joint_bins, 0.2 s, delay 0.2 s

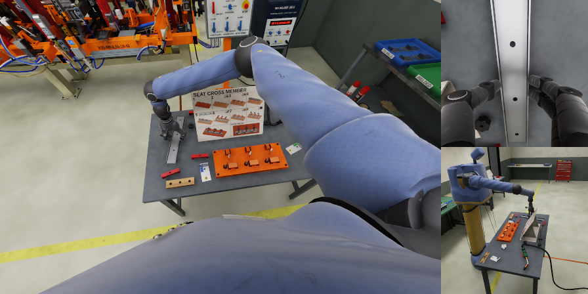R joints 82 -1 -112 78 -68 -7 96, 733 190 27, 5 -1 -100, 27 96 0, 53, tips 0 -38 176, 15 35 178, -15 39 178. Torso joints 862. Base. Head -8 58. Camera 128 -11 842, 52 -7 -85, -14 -99 0

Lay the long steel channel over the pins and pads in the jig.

134 134 132 141 123 130 127 63 128 128 128 128 128 128 128 128 128 128 128 128 128 128 128
